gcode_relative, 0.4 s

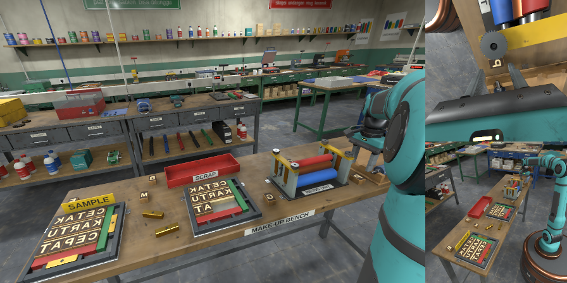R 390 -544 84, 0 0 -100, 99 -17 0, 52. Camera 71 209 498, 82 -37 -43, -43 -90 -5

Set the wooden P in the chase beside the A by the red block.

G91 G1 X-0.4 Y-3.3 Z-17.2 A0.3 B0.0 C-0.5 S51.9
